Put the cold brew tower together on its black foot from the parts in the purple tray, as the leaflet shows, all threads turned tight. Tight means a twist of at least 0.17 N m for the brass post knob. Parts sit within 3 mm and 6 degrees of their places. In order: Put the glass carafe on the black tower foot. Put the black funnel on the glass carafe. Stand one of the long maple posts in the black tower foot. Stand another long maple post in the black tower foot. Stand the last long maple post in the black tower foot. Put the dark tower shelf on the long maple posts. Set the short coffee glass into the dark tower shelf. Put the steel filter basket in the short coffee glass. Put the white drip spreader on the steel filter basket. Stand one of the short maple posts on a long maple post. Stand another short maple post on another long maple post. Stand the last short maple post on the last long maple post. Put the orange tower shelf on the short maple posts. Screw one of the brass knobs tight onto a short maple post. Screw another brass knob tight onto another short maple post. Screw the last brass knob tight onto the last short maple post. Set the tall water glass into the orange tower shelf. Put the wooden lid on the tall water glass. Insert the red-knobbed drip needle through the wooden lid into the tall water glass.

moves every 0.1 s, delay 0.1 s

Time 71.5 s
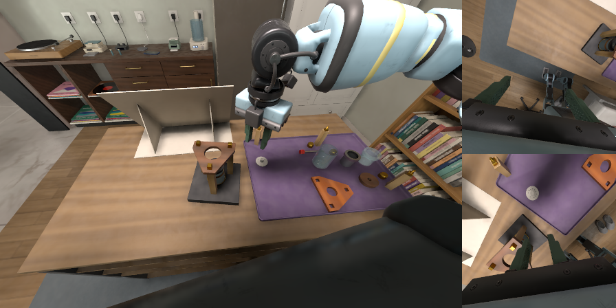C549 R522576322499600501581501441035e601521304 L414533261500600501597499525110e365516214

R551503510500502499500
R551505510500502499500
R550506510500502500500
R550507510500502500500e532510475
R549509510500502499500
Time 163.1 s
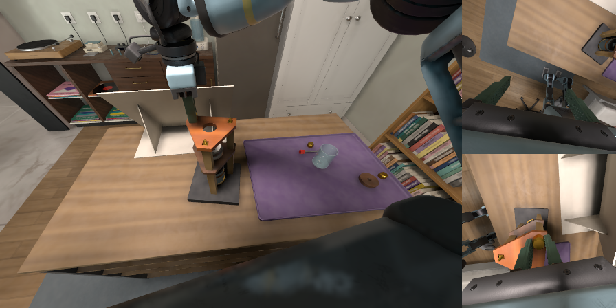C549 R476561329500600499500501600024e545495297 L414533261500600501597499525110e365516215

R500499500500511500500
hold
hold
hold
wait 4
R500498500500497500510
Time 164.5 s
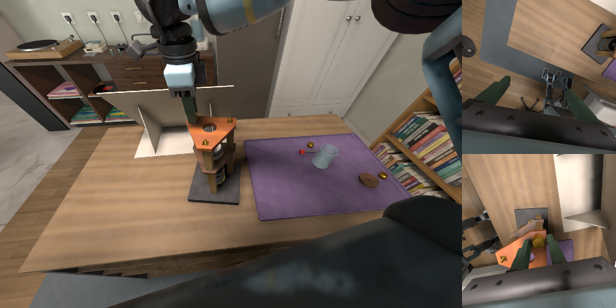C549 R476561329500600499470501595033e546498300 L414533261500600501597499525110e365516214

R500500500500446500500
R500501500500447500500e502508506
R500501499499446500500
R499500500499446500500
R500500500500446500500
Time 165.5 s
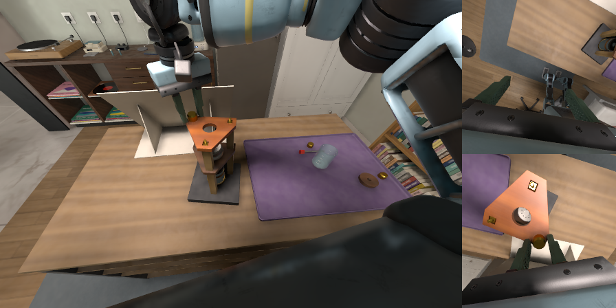C549 R475561330501600500428501431033e549509307 L414534261500600501597499525110e365516214

R500501500499445499500
R500500500499446500500
R500501499499446500500e502507503
R500500500500446500500
R500500499500446500500
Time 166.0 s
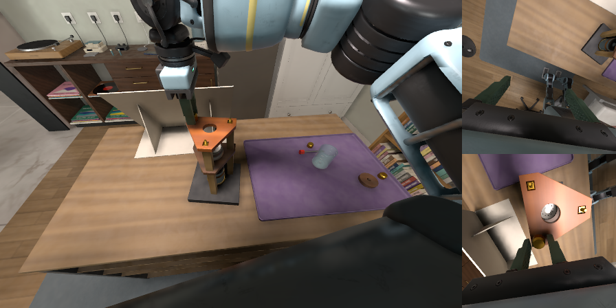C549 R476561329500600501522501402033e549513309 L414534261500600501597499525110e365516214

R500500500500446500500
R500500500499446500500
R500500500499446500500e499505502
R500500500500446500500
R500500500500445500500
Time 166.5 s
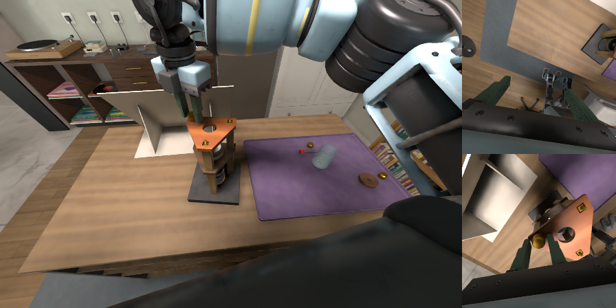C549 R476561329499600500594501467033e550517310 L414534261500600501597499525110e365516214

R500501500500446499500
R500500500500446499500
R500500500499445500500
R500500500499450500483
R500500500500472500500
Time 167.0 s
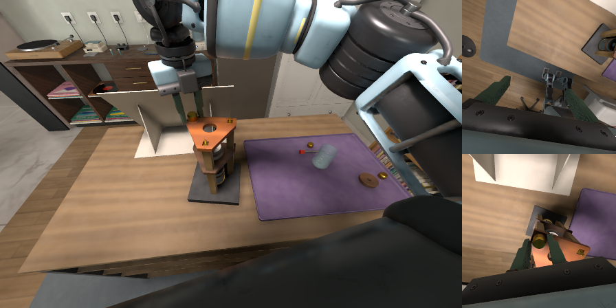C549 R476561329499600499578501563032e549521311 L414534261500600501597499525110e365516215

R500501499500497500500e501496499
R500501499500524500500
R500501500501544500500
R500501500501552500500
R500501500500553500500
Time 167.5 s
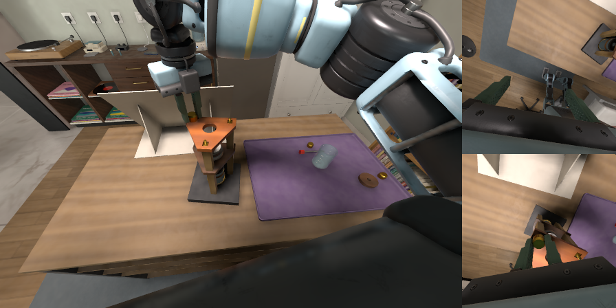C549 R476561329499600500592501538023e550519311 L414534261500600501597499525110e365516215

R500501501500553500500
R500501501500553500500
R500501500501554500500e500491497
R500501500501554500500
R500501500500554500500
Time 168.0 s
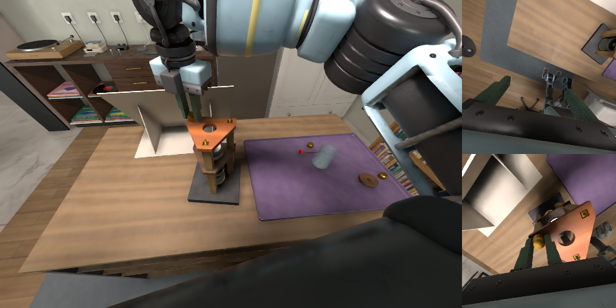C549 R476561329500600501575501434023e550515310 L414534261500600501597499525110e365516215

R500501501500553500500
R500501501501553500500e499490496
R500501500501554500500
R500501500501553500500
R500501501500553500500
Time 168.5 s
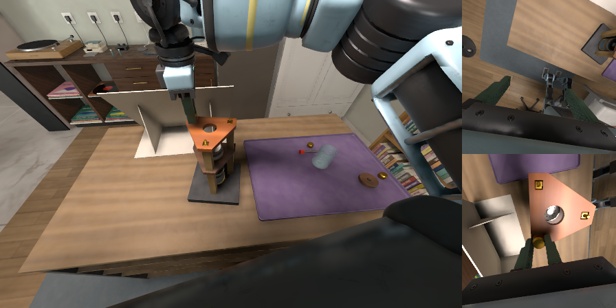C549 R475561329500600501494501400023e549511308 L414534261500600501597499525110e365516215

R500501501500554500500
R500501501501554500500e499490495
R501501501501554500500
R501501501501554500500
R500501501501554500500
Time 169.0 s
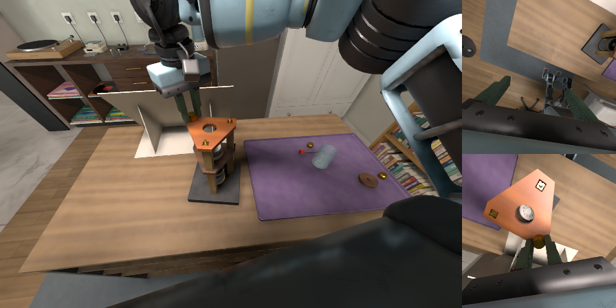C549 R476561330500600500413500452023e549507306 L414534261500600501597499525110e365516215

R500500500500554499500
R500500500500554500500e496488493
R501500501501553500500
R501500501501553500500
R500500500500553500500
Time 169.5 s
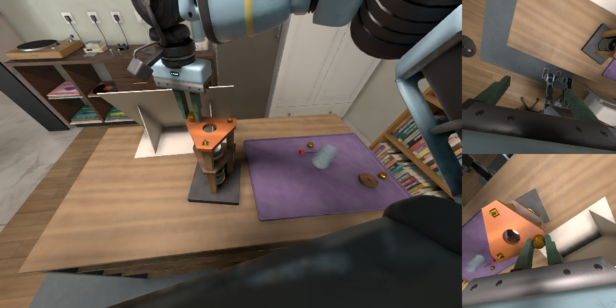C549 R476561330500600499413501548023e547502303 L414534261500600501597499525110e365516215

R500500500500553500500
R500500500500553500500
R500500500500554500500e495487490
R500500501501550500500
R500500501501531500500
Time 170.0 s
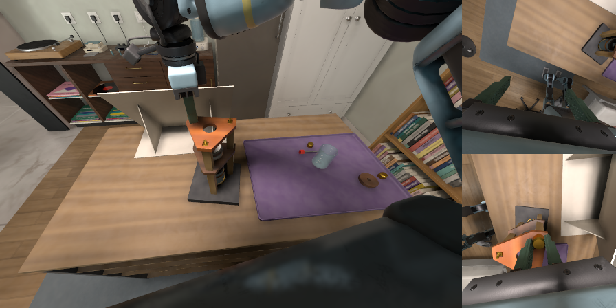C549 R476561329500600499502501600023e545496298 L414534261500600501597499525110e365516215

hold
hold
hold
hold
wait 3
R500501501500498500510
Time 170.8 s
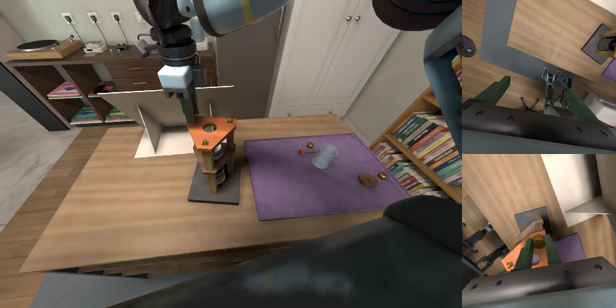C549 R476561329500600499511501599023e545495298 L414534261500600501597499525110e365516215

R500500501500492500500
R500500500500474500500
R500500500500456500500
R500501500500447500500
R500501500500446500500
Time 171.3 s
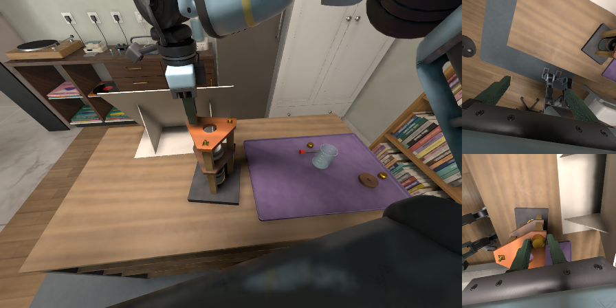C549 R476561330500600499465501594033e546499301 L414534261500600501597499525110e365516215

R500500500500446500500
R499500500500446500500
R500500500500446499500
R500501499500446499500e501508504
R500500500500446500500
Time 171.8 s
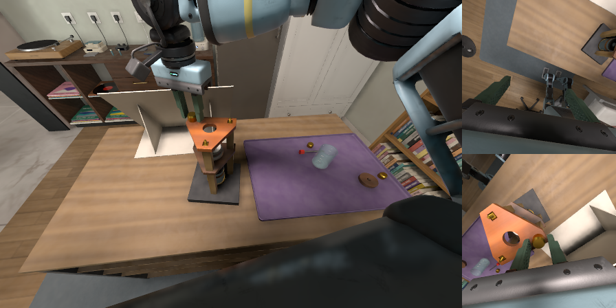C549 R476561330501600500402501519033e548505304 L414534261500600501597499525110e365516215

R500500499499446500500
R500500500499446500500
R499501500500446500500
R499500500500447500500e501506503
R500500499500446500500
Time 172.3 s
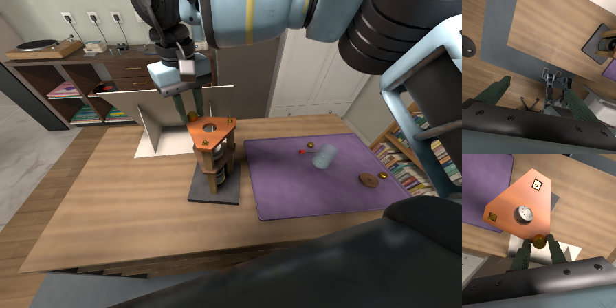C549 R475561330501600500433501426033e549510307 L414533261500600501597499525110e365516214

R500500499499446500500
R500501500499446499500
R500501500500446500500
R500500500500446500500e502504502
R500500500500446500500
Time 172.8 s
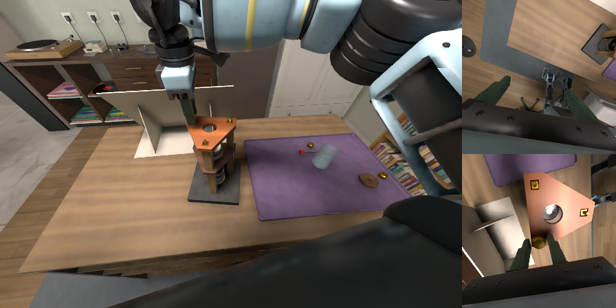C549 R476561329500600501528501404033e550514309 L414534261500600501597499525110e365516214

R500500499499446500500
R500501500499446499500
R500500500500446500500
R500500499500446500500
R500500500500446500500
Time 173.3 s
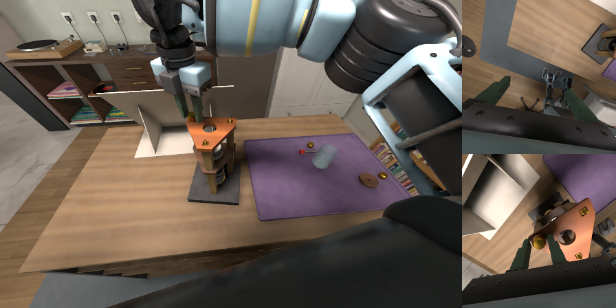C549 R476561329499600501596501473033e550518311 L414534261500600501597499525110e365516214

R500500501499445500500e499504501
R500500500499446499500
R500500500500446499500
R500501500500451500482
R500500500500471500500
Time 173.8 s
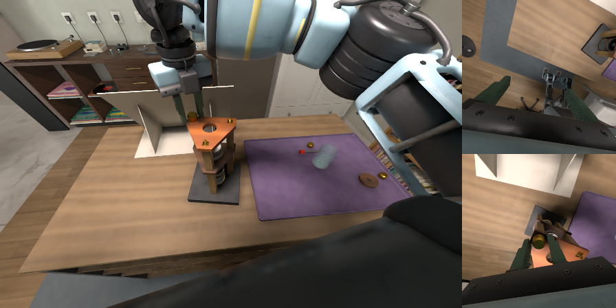C549 R476561330499600500574501567033e550521311 L414534261500600501597499525110e365516215

R500500500500497500500
R499500500500524500500
R500500500500544500500
R500500499500553500500e501492498
R500500500501554500500
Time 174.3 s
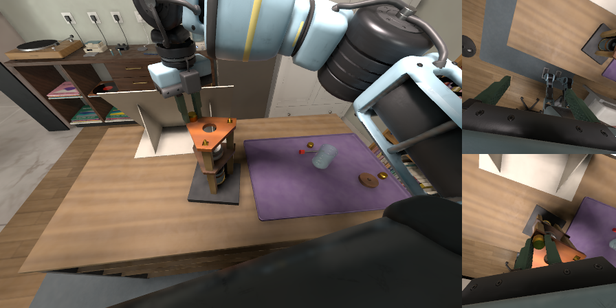C549 R476561330499600500590501543023e550520311 L414534261500600501597499525110e365516215

R500500500501554500500
R500500500501555501500
R500500500501554500500
R500500501500554500500e500492497
R500500501500555501500
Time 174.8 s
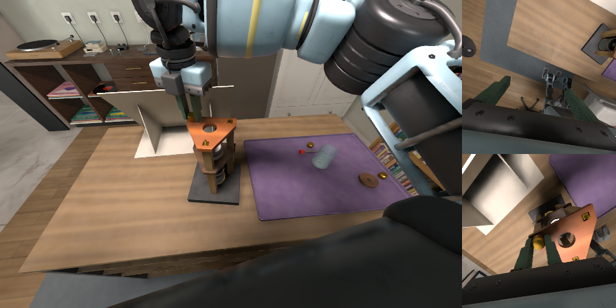C549 R476561329500600501584500446023e550516310 L414534261500600501597499525110e365516215

R500500500501554500500
R500500500501554500500
R500500500501554500500e499490496
R500500501501554500500
R500500501501554500500
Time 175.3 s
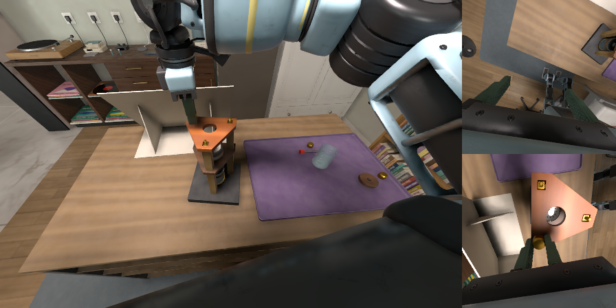C549 R476562329501600500488500401023e549512308 L414534261500600501597499525110e365516215

R500500501501555500500
R500500501501554500500
R500500501501554500500e499490495
R501500501501554500500
R501500501501554500500
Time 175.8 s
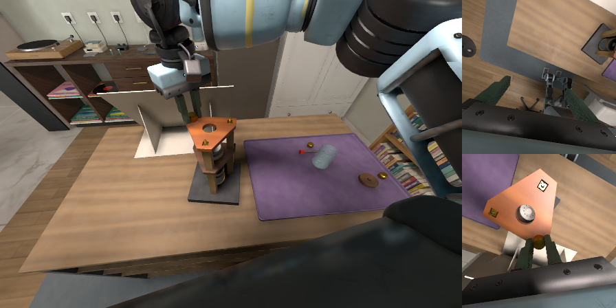C549 R475562330501600499414500449023e549508306 L414534261500600501597499525110e365516215

R501500501501554499500
R500500500501554499500e496488493
R500500500501554499500
R501500500500553500500
R501500501500554500500
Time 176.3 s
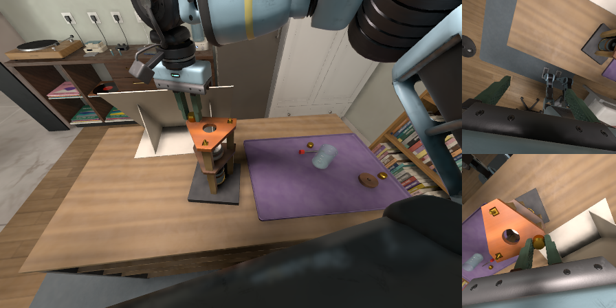C549 R476562330500600499417501556023e548503303 L414534261500600501597499525110e365516215

R501500501500554500500
R500499500500554500500e495487490
R500499500501554500500
R500499500501550500500
R500499500500531500500
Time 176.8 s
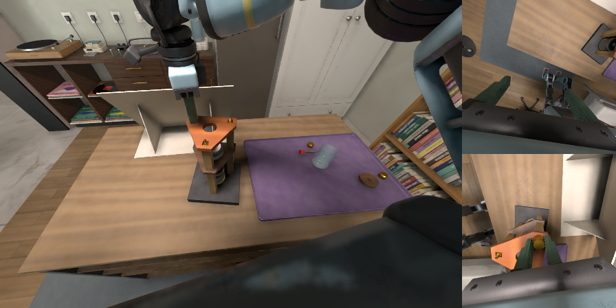C549 R476561329500600499493501600023e546496299 L414533261500600501597499525110e365516215

R500499501500511500500
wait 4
R500499500
hold
hold
R500498500500497500510
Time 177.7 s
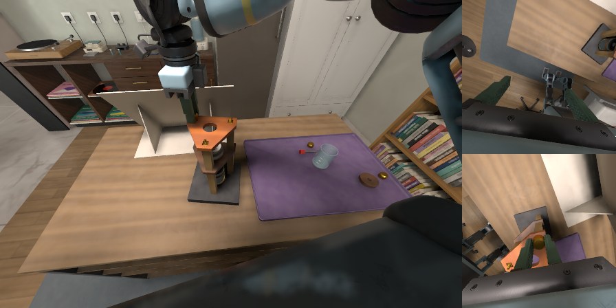C549 R476561329500600499511501599023e545496298 L414533261500600501597499525110e365516215

R500497500500491500500
R500499500500474500500
R500500499500456500500
R500501500500448500500
R500501500500446500500
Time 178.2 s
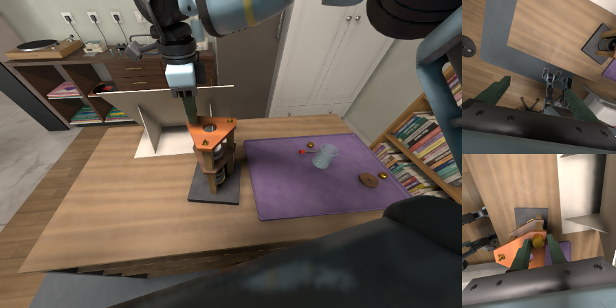C549 R476561329500600499464501593033e547499301 L414533261500600501597499525110e365516215

R500501500500446499500
R499500500500445499500
R499500500499446500500e501508505
R500500499499447500500
R500500500500446500500
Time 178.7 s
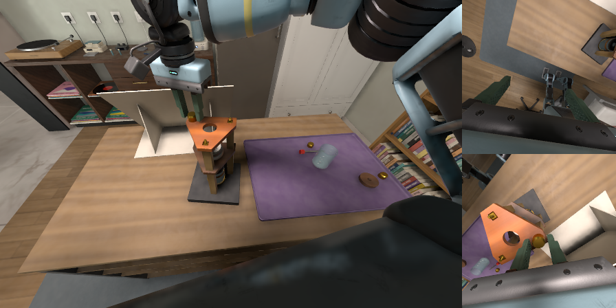C549 R476561330501600499402501518033e548505304 L414534261500600501597499525110e365516214

R500501500500446500500
R500500500500446500500
R500500499500446500500
R499500499499446500500
R500500500499447499500e499507503
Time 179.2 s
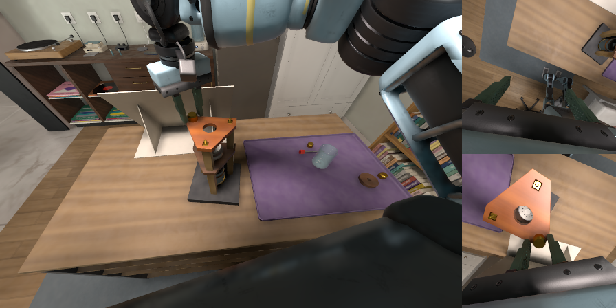C549 R476561330501600500433501426033e549511308 L414534261500600501597499525110e365516215

R500500500500446500500
R500500499500446500500
R500501500500446500500
R500501500499446500500e501505502
R500500500499446500500
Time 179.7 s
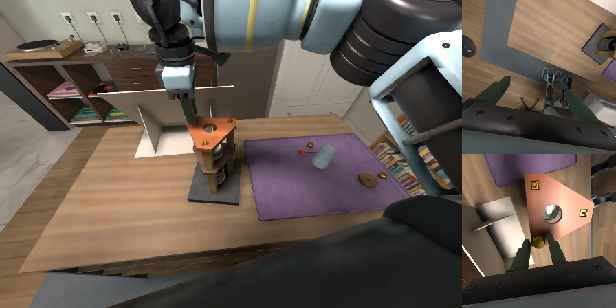C549 R476561330500600501538501407033e550514309 L414534261500600501597499525110e365516214

R500499499500446500500
R500500499500446500500
R500501500500446499500
R500500501500446499500
R499500500499446500500
